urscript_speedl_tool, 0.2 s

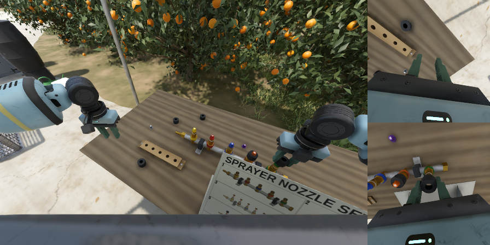R 367 427 214, -1 100 0, 91 1 -41, 34. L -300 405 317, 0 100 0, -100 0 1, 34. Base. Camera 574, 0 72 69, 100 0 0

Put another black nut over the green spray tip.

speedl(in_tool([0.000, 0.002, 0.069, 0.00, 0.00, 0.00]), a=5) # right
rq_move(198) # right
speedl(in_tool([0.000, 0.000, 0.000, 0.00, 0.00, 0.00]), a=5) # left
rq_move(177) # left
set_base([0.000, 0.000, 0.00])
